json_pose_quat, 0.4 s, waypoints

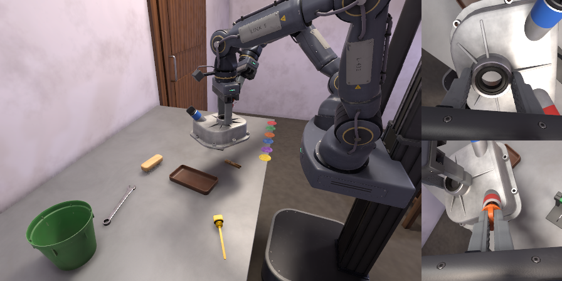R 445 123 273, 16 63 -76, 66 -64 -39, 5. L 439 250 233, -1 0 -100, 64 -77 0, 49. Camera 232 884 532, 32 -80 -50, -93 -37 -1
{"right": {"position": [0.445, 0.123, 0.273], "rotation": [0.286, -0.885, -0.312, -0.192], "gripper": 0.005}, "left": {"position": [0.439, 0.250, 0.233], "rotation": [0.000, -0.941, -0.339, 0.003], "gripper": 0.049}}

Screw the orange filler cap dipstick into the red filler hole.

{"right": {"position": [0.446, 0.124, 0.271], "gripper": 0.000}, "left": {"position": [0.439, 0.250, 0.235], "rotation": [-0.001, -0.941, -0.339, 0.001], "gripper": 0.039}}
